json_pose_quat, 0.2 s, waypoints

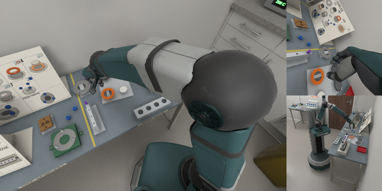R 326 498 955, 16 -4 -99, 28 96 1, 28, tips 15 25 124, 24 68 126, 7 68 125. Base. Camera 7 190 1462, 51 13 -85, 25 -97 0
{"arm": {"position": [0.326, 0.498, 0.955], "rotation": [0.084, 0.141, 0.986, -0.008], "gripper": 0.028, "thumb": [0.015, 0.025, 0.124], "index": [0.024, 0.068, 0.126], "middle": [0.007, 0.068, 0.125]}, "base": [0.000, 0.000, 0.000]}

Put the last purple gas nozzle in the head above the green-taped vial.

{"arm": {"position": [0.284, 0.528, 0.934], "rotation": [0.090, 0.089, 0.992, -0.007], "index": [0.023, 0.068, 0.125]}}
